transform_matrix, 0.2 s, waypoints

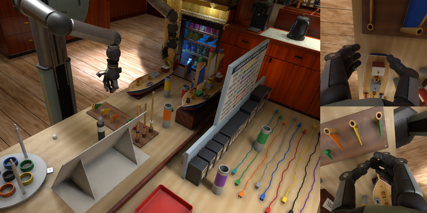R 482 -75 965, -10 -1 -100, -95 30 9, 13, tips 0 -14 144, 23 9 145, 0 16 147, -23 11 145. L 536 539 974, -1 5 -100, 99 -12 -1, 63, tips 0 41 145, 23 -40 146, 0 -40 147, -23 -39 146. Base. Camera 1316 -1017 1726, -39 72 -57, 85 51 7
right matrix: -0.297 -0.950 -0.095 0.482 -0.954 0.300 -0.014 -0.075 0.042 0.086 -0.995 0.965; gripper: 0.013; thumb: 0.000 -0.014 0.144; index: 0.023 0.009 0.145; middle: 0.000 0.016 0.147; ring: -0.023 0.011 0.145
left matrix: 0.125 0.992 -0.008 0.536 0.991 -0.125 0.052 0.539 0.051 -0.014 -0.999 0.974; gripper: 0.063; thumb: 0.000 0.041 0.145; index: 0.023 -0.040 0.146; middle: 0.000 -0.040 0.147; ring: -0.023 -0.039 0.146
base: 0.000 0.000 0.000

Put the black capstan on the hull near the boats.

right matrix: -0.289 -0.953 -0.089 0.489 -0.957 0.291 -0.012 -0.023 0.037 0.081 -0.996 0.973; gripper: 0.000; thumb: 0.000 -0.009 0.143; index: 0.023 0.008 0.145; middle: 0.000 0.006 0.143; ring: -0.023 0.010 0.144
left matrix: 0.125 0.992 -0.008 0.536 0.991 -0.125 0.052 0.539 0.050 -0.014 -0.999 0.974; thumb: 0.000 0.042 0.145; ring: -0.023 -0.040 0.146
